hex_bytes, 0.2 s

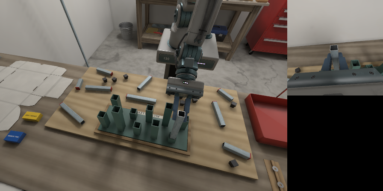R 109 369 213, -21 43 -88, -97 0 24, 20. Base. Camera 559, -1 77 63, 100 1 0

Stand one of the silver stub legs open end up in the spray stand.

79F7FF8337DF7E97FBAD2800800800
